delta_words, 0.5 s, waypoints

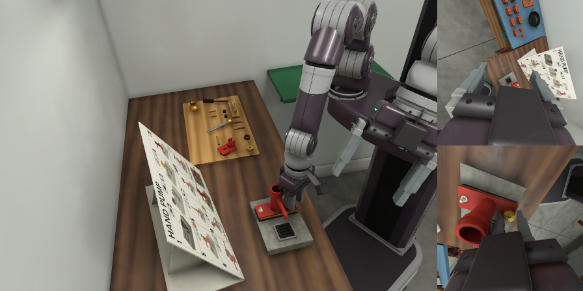R 153 750 601, 0 100 0, 74 0 67, 29. L 210 412 363, -43 86 -28, -86 -30 41, 94. Base. Camera 815, -5 66 75, 100 8 0

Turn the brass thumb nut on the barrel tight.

R right 3 away 6 ccw 53 L right 0 tipaway 0 B500500500
